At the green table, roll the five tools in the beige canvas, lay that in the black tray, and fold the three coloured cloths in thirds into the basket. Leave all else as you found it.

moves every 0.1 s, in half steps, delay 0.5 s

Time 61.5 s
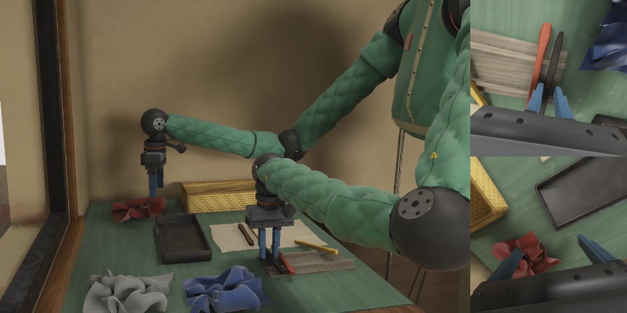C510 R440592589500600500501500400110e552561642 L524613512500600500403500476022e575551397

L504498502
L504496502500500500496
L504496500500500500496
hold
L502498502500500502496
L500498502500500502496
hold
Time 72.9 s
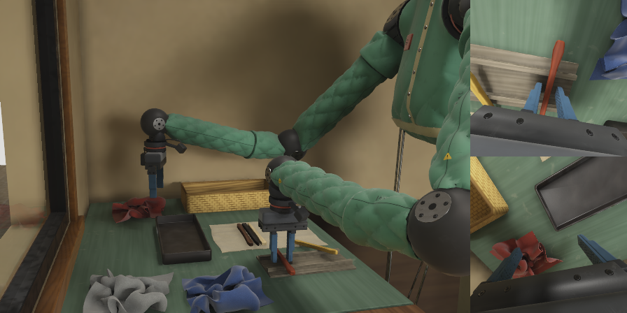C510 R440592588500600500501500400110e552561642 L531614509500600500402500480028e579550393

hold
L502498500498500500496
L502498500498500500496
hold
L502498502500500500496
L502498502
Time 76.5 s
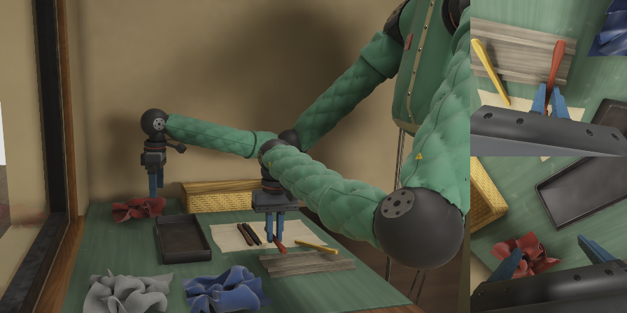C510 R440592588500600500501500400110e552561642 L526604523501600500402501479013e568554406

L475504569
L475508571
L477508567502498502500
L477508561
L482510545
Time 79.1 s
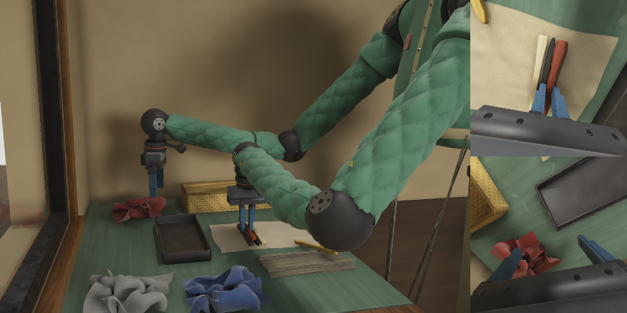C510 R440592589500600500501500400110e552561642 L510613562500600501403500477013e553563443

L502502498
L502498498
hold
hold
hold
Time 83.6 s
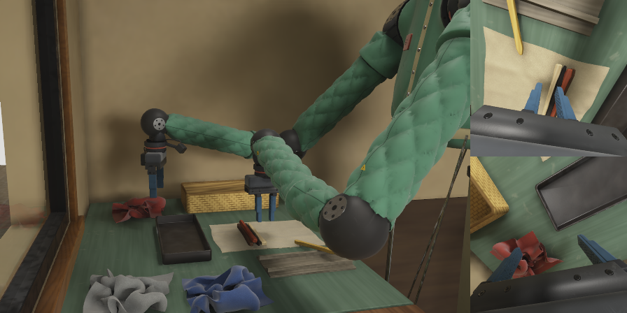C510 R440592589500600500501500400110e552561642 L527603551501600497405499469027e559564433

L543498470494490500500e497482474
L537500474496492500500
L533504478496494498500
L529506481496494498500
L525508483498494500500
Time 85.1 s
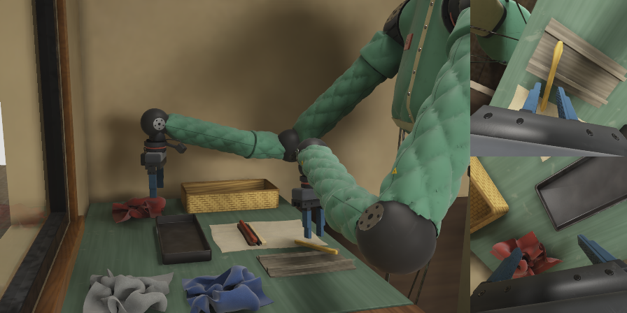C510 R440592589500600500501500400110e552561642 L555606532503599486414496449031e568561416

L502512498500500498500
L502516498500502496500
L500516498
L500516498500502498500
L500516498502502498500
L500516498502502498500
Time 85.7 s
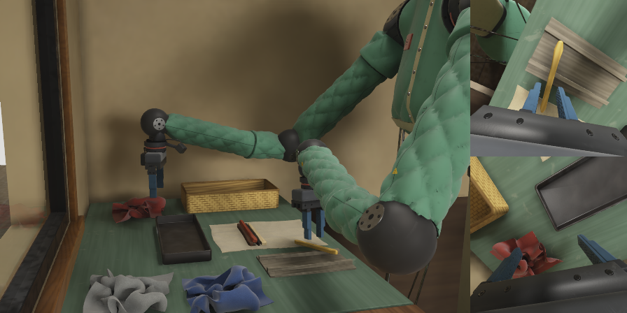C510 R440592589500600500501500400110e552561642 L555608532504599486414496449031e568561416

L500514498500502498500
L502508500
hold
L502498500
L502498500500500500496
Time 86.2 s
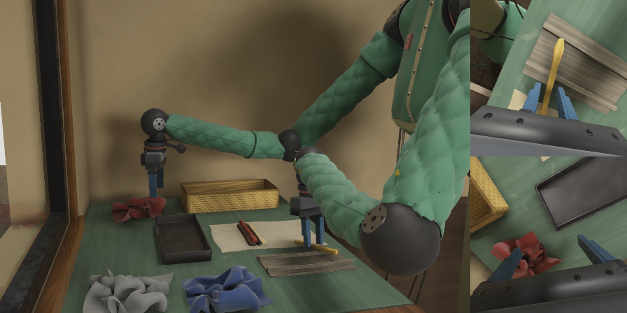C510 R440592589500600500501500400110e552561642 L554613532506599487413499451031e570562415

hold
L502498500500500500496
L500498500500500500496
hold
L502496500500500500496
L502496500500500500496
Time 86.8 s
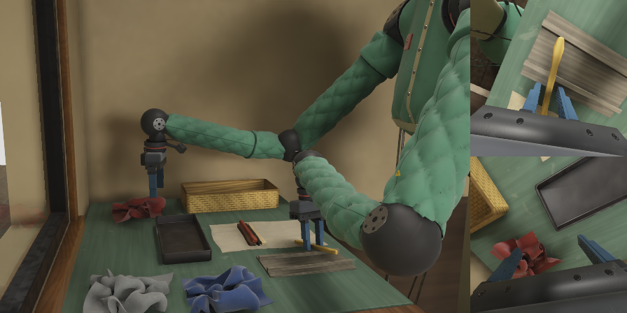C510 R440592589500600500501500400110e552561642 L554614532507599486413500451028e570562415

L502498500
L502498500500500500496
hold
L502498500500500500496
hold
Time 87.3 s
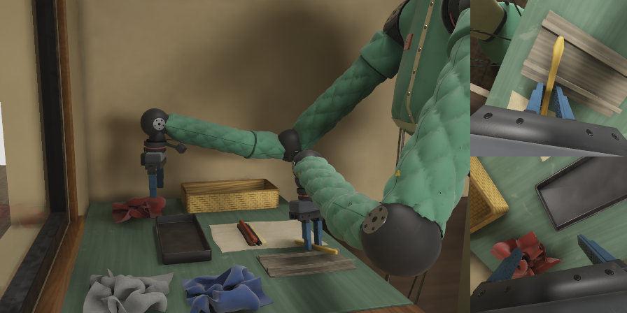C510 R440592589500600500501500400110e552561642 L554614532507599486413500451020e570562415

L502498500500500500496
L502498500500500500505
hold
hold
hold
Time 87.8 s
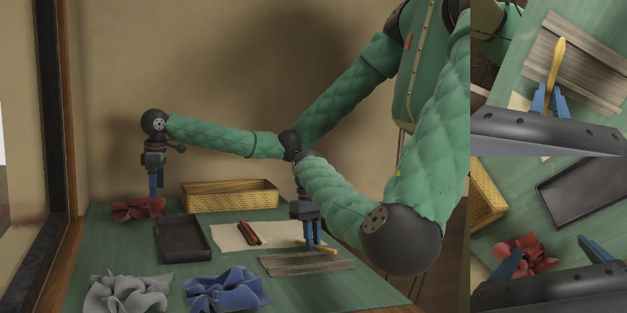C510 R440592589500600500501500400110e552561642 L554614532508599486413500451015e570562415

hold
L502488500502500502500
L500476500
L498472502502502502500
L498474504
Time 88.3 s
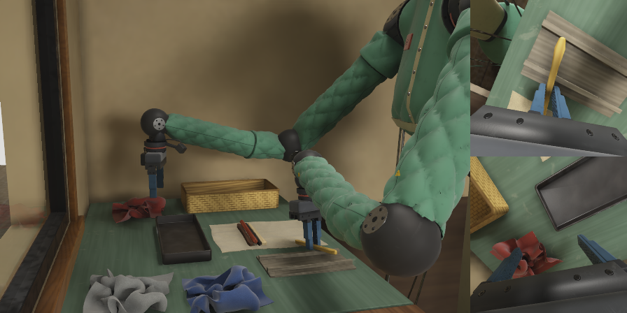C510 R440592589500600500501500400110e552561642 L554614532508599486413500451014e570562415

L498478506502502500500
L496480508504504500500
L489482515504506502500
L479484521504506502500
L465484532506508502500
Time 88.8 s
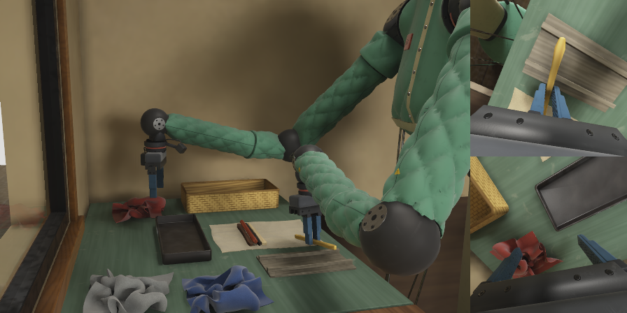C510 R440592589500600500501500400110e552561642 L554610532506599488412500452014e569561415

L454486542506512504500
L446488548508512504500
L444490551508512504500e454488540
L444490551506512504500
L448492546504512504500
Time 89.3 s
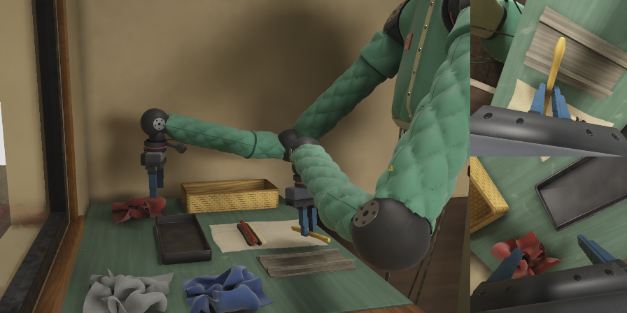C510 R440592589500600500501500400110e552561642 L549605537505600491410501456014e565560418

L452496542504510502500
L454500538504508502500
L454502540504508502500
L454506538504508502500
L456508536504506502500
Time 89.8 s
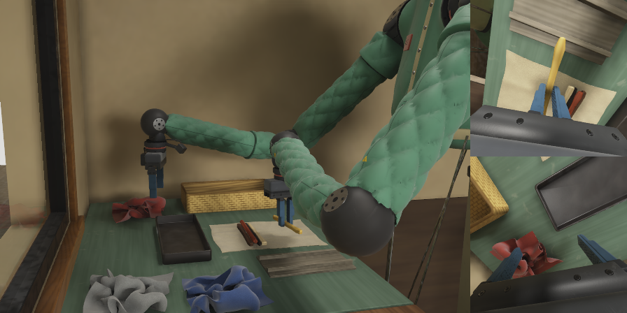C510 R440592589500600500501500400110e552562642 L534604550502600496406500467014e554558428

L461508530502506502500
L471508523502504502500
L481510517502502502500
L490510508
L496510504
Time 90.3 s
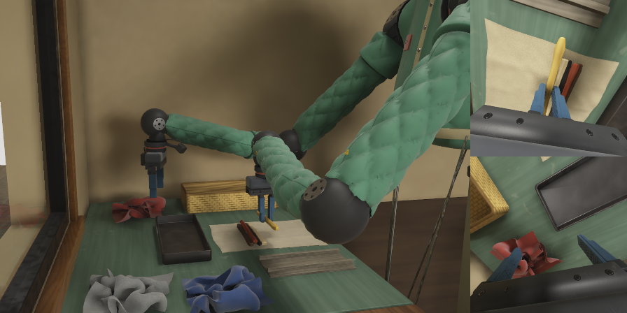C510 R440592589500600500501500400110e552562642 L522605560501600499404501473014e547556438

L498512500
L500512500
L500512500
L500510500
L502506500
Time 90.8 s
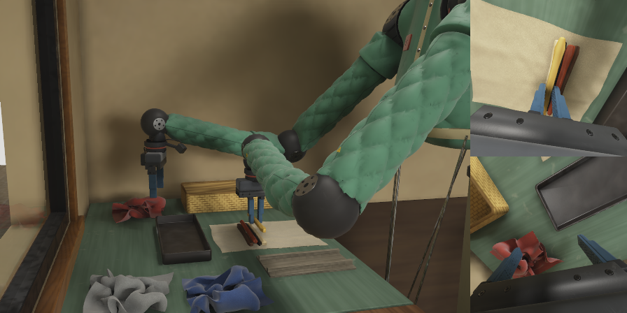C510 R440592589500600500501500400110e552562642 L516608564500600500403500475014e546557442

hold
hold
hold
hold
L500500498
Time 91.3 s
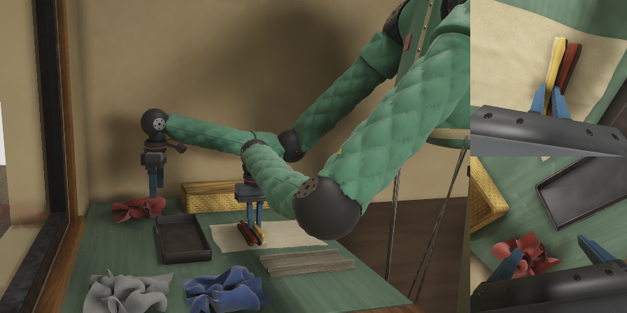C510 R440592589500600500501500400110e552562642 L516612564500600500403500475014e546557442

L502502498
L502502498
L502502498
L502502498
L502502498
L502502498
L502502498
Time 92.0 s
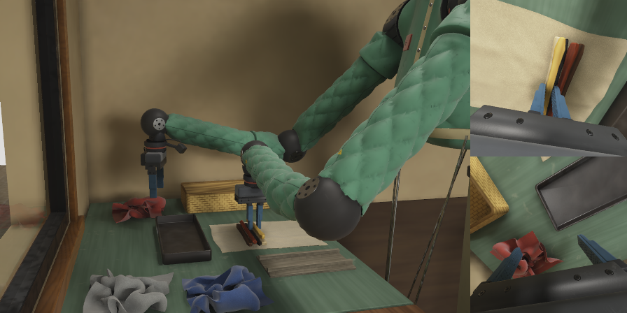C510 R440592589500600500501500400110e552562642 L516613564500600500403500475014e547558442

L502502498
L500502498
L500502498
L502496498
hold
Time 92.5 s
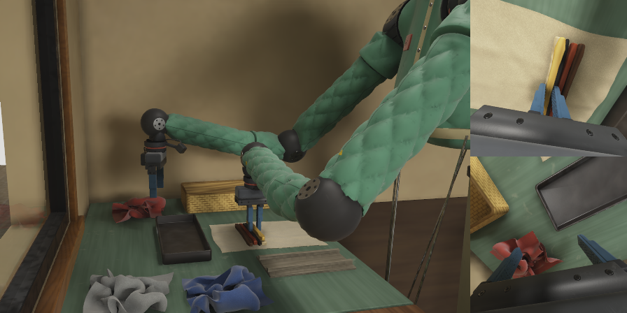C510 R440592589500600500501500400110e552562642 L516614564500600500403500475014e547558442

hold
hold
hold
hold
L498496498
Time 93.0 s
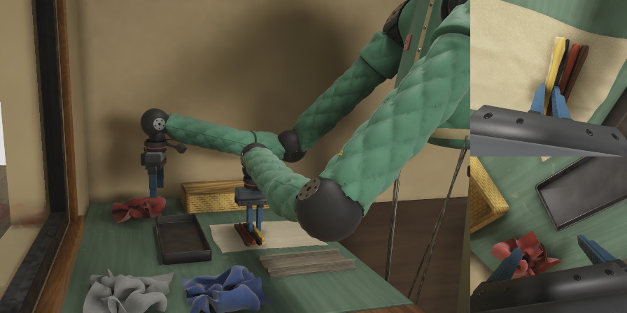C510 R440592589500600500501500400110e552562642 L516614564500600500403500475014e547558442

L496496498500502500515
L498496498500502500507
L500496498
hold
hold
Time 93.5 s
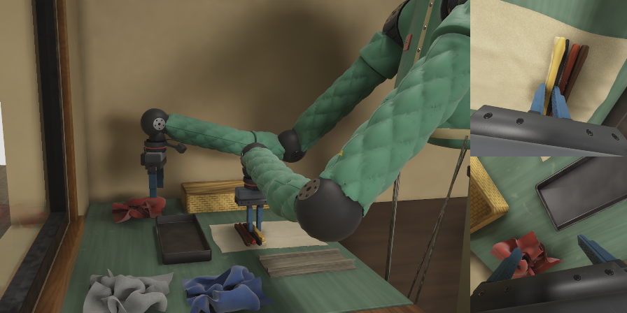C510 R440592589500600500501500400110e552562642 L516614564500600500403500475014e547558442

hold
L502496498
L502486498
L502474498
L502468500
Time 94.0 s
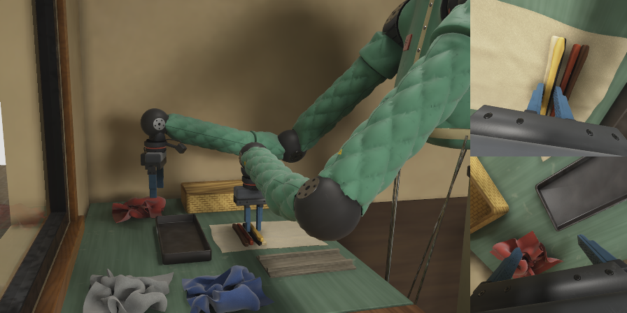C510 R440592589500600500501500400110e552562642 L515614564500600500403500476021e547558442

L502470500
L504480498
hold
L502498498
hold
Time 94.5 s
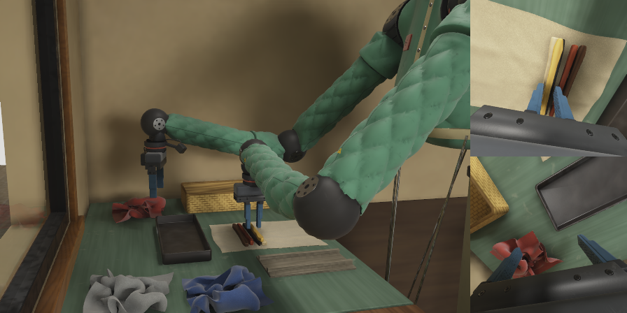C510 R440592589500600500501500400110e552562642 L515610564500600500403500476021e546557442

hold
hold
R506498498500496500500
R510498496500490500500
R514500493500484500500e499504488
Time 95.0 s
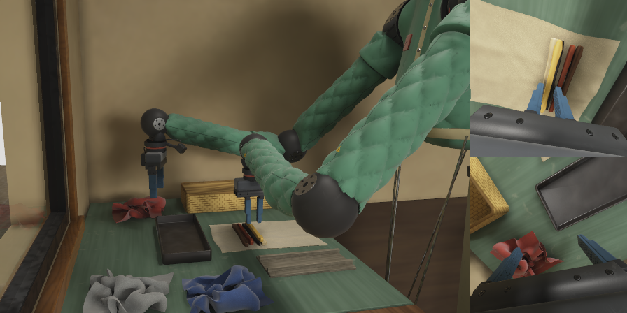C510 R440592589500600500501500400110e552562642 L515608564500600500403500476021e545556442

R518502493500478500500e505510484
R524506491500470500500e507512486
R528504489500464500500e510514490
R531504487500458500500e514516489
R537506486500454500500e517518487
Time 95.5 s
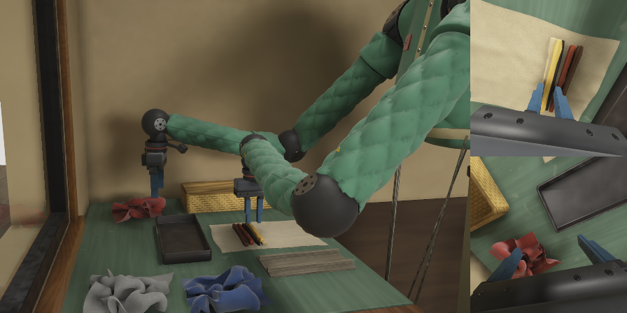C510 R441592588500600500507500400110e553562643 L515608564500600500403500476021e545556442

R539506486500450500500e519518487
R541506486500446500500e521520487
R543508486500444500500e523522487
R545506486500442500500e523522487
R547506486502440500500e528522489
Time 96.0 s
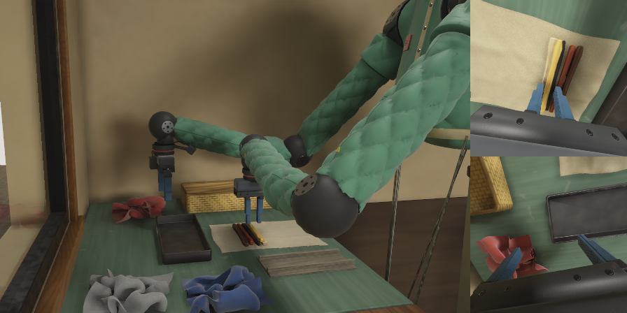C510 R448595586500600500540500408110e559567642 L515608564500600500403500476021e545556442

R546504488500442500500e528520489
R546504490500442500500e528520489
R546504492500444500500e528520489
R544500492500448500500e526518489
R542500492500448500500e524516489
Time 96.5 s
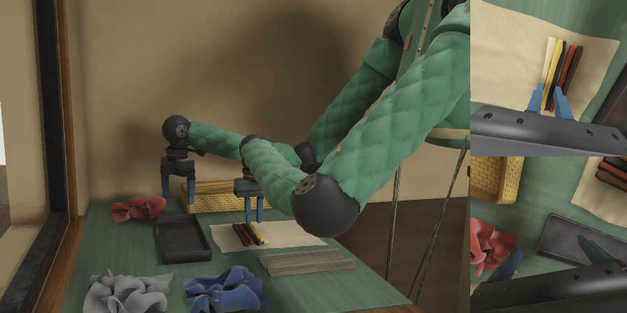C510 R459597583500600500580500441110e567574640 L515608564500600500403500476021e545556442

R538500492500452500500e522514491
R538500494502456500500e520514491
R532498497502464500500e516510491
R528498495500470500500e514510491
R522498495500476500500e510506494
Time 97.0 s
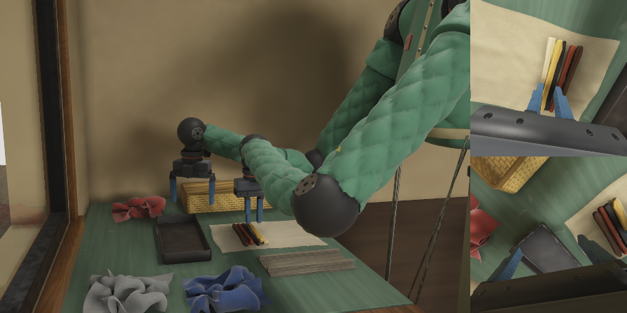C510 R470598581500600500599500486110e577579639 L515608564500600500403500476021e545556442

R516498497500480500500e504504494
R510498500500488500500e500502494
R506498500500494500500e498500494
hold
hold
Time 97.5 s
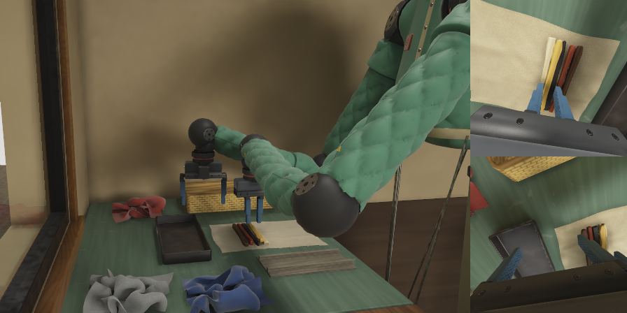C510 R478599580500600500598500518110e583583638 L515608564500600500403500476021e545556442

hold
hold
hold
R502496498
R504494496
hold
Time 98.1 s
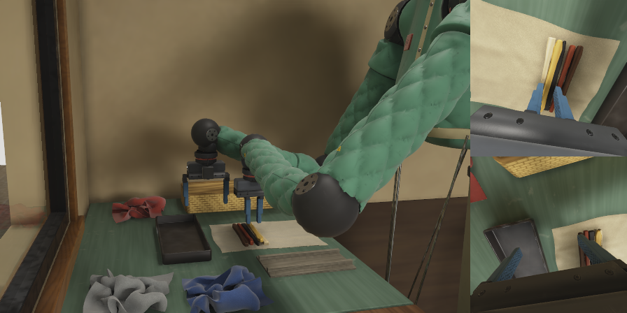C510 R479599580500600500597500524110e584583638 L515608564500600500403500476021e545556442

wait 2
R510498496500500500486e492496506 L493488484500500500503
R518498491500500500473e495494514 L487480471500500500506
R520498489e495492518 L482478463
R520500489500500500487e493490518 L482482463
R518502491e493490518 L482486467
R516504491500500500491e493490516 L483490471500500500504
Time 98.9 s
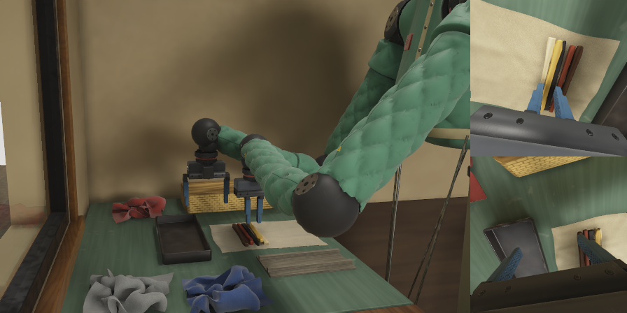C510 R479598580500600500597500524110e584583639 L515608564500600500403500476021e545556441

R516506491e493490516 L481494471
R514506493500500500493e491490518 L481498473
R514506493e491490516 L479500473
R512506493500500500494e491490514 L477502471500500500504
R512508493e494494508 L477504471
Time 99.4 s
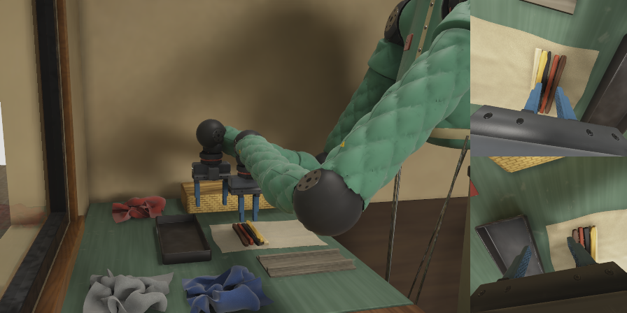C510 R484599577500600500597500524063e584581644 L510603555500600500403500476031e545552434

R512508493500500500494 L477506475
R512512493 L479506477
R510514496500500500496 L479506477
R510516496 L483508481
R508518496 L485508483500498502503
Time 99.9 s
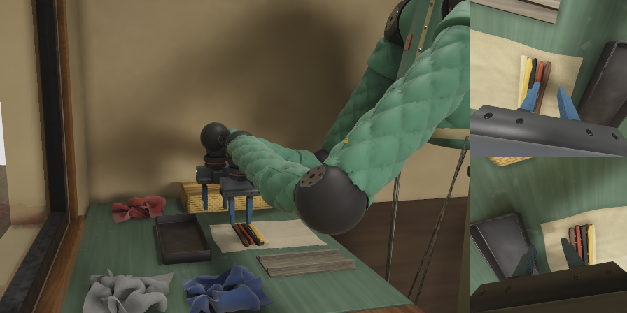C510 R487602576500600500597500524049e584579649 L504604548500600500403500476035e545550428

R506518496 L489508488
R504516498 L494510494500500500500
R504516500 L498512496
R502516500 L500514498
R502516500 L500516500
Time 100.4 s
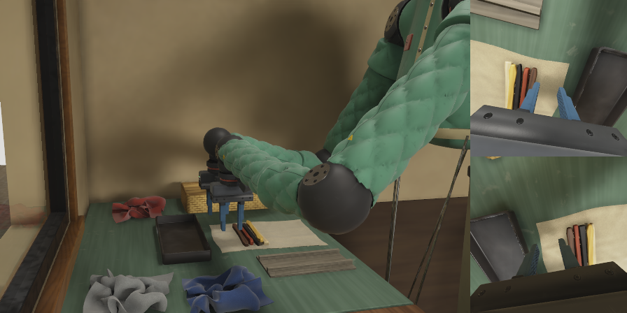C510 R489606575500600500597500524039e587580649 L498606542500600500403500476035e546548425

R502516500 L502518500
R502516500 L502520500
R502514500 L502520500
R502508500 L502512500
R502502500
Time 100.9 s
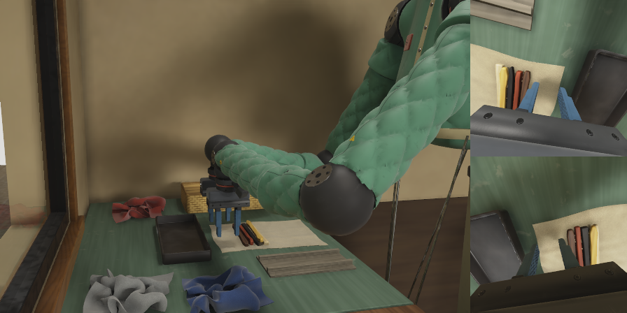C510 R490611574500600500597500524039e588581649 L497610541500600500403500475038e547549425

hold
hold
L500500500
R502504500 L500506500
R502510500 L502512500
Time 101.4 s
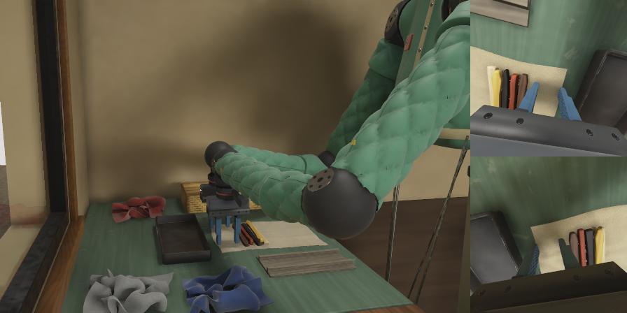C510 R490615574500600500597500524039e589581649 L497615541500600500403500476038e548551426

R502506500 L502512498
R502496498 L502508498
R502496498500500500497 L502506500500500500497
R500502498 L502504498
R500502500
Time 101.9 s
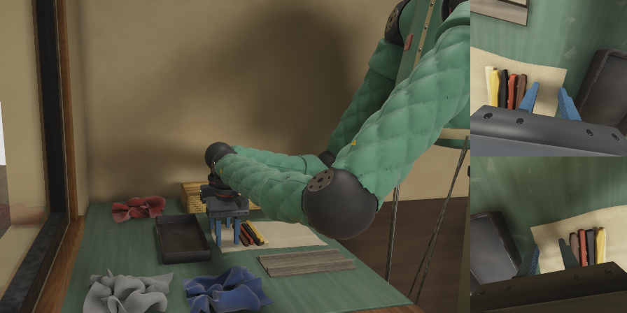C510 R490616574500600500597500524039e589581649 L497617541500600500403500475038e548551426

hold
R502500500
L504502500
R502502500
R502502500500500500496 L502502498500500500497
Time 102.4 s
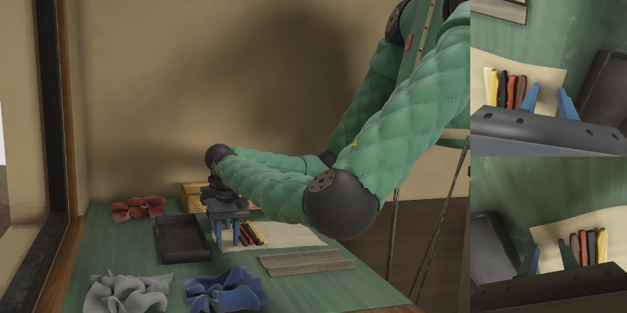C510 R490617574500600500597500524036e589581649 L497617541500600500403500476035e548551426

hold
R502500500
hold
R502502500500500500495 L504504500500500500495
hold
R504502500500500500495 L504502500500500500494
hold
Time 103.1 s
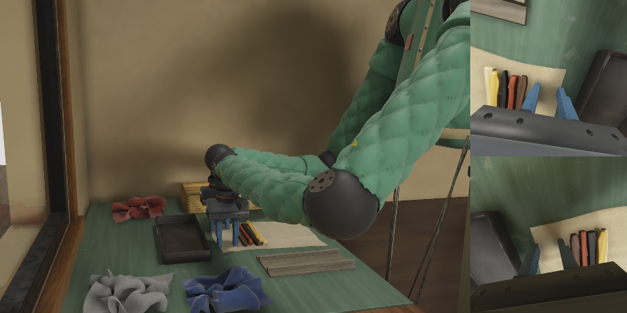C510 R490617574500600500597500524032e589581649 L497617541499600500403499476033e548551426

R502502500500500500495 L502502498500500498496
hold
R502500500500500500495 L502504500500500500495
hold
R502502500502500498496 L504502498500500500496
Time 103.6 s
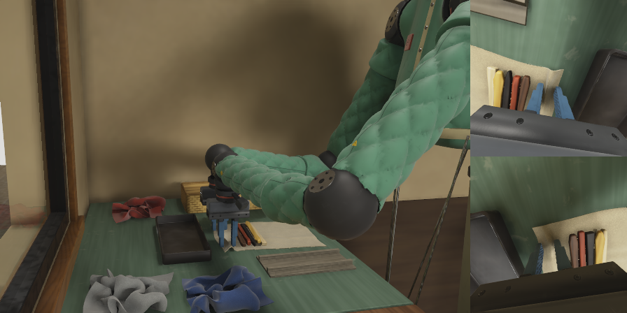C510 R490617574500600500597500524023e589581650 L497617541499600500403499476022e548551426

hold
R502502500500500500497 L504502500500500500497
hold
L504504500
hold
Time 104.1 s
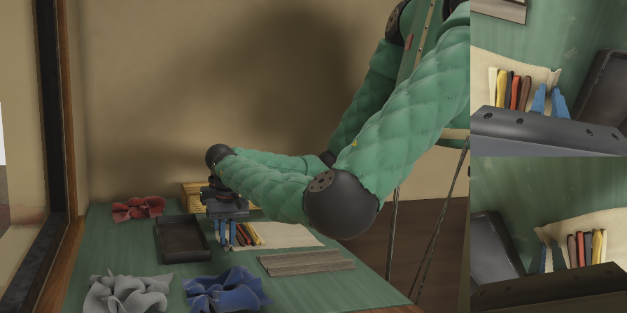C510 R490617574500600500597500524009e589581649 L497617541499600500403500476009e548551426

hold
L502502498
hold
hold
hold
L504504498
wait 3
L502502500
hold
hold
L504504498
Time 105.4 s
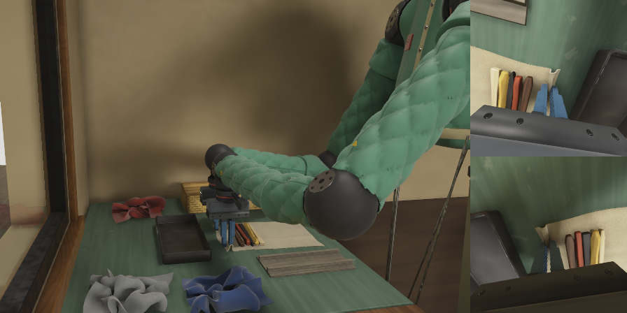C510 R490617574500600500597500524007e589581649 L497617541499600500403499476007e548551426

hold
hold
L502502498
hold
hold
L504504498
hold
hold
hold
L502502498
hold
hold
L504504498
hold
hold
hold
L502502498
hold
hold
L504504498
hold
hold
hold
L502502498
hold
hold
L504504498
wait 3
L502502498
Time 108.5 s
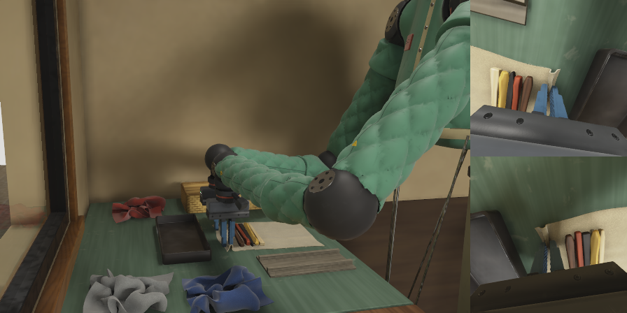C510 R490617574500600500597500524007e589581649 L497617541499600500403499476007e548551426

hold
hold
L504504498
hold
hold
hold
L502502498
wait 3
R504494502 L506496500
R506486502 L508488500500500498500
R508482502 L508482500
R508480502 L506480500
R510480502 L508480500498500502500
R510480502500500502500 L510480500
R510482502498500506500 L512482501498500504500
R510482502498500508500 L512484501498500506500
